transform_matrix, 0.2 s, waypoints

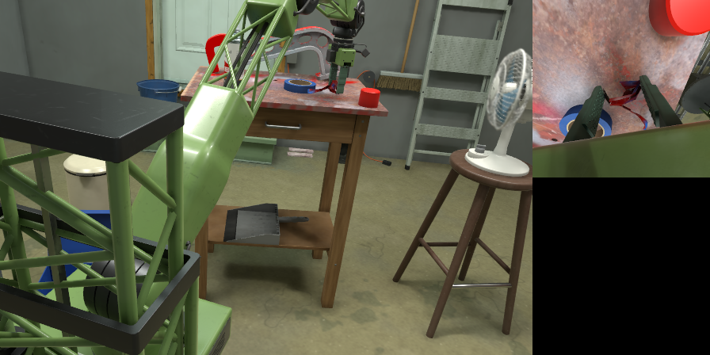R 993 -161 878, 0 0 -100, -83 -55 0, 58. Base. Camera -429 -343 1203, 87 24 -43, 31 -95 8
matrix: 0.553 -0.833 0.001 0.993 -0.833 -0.553 -0.001 -0.161 0.002 0.000 -1.000 0.878; gripper: 0.058
base: 0.000 0.000 0.000

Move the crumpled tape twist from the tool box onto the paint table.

matrix: 0.553 -0.833 0.003 0.993 -0.833 -0.553 -0.002 -0.161 0.003 -0.001 -1.000 0.865; gripper: 0.049
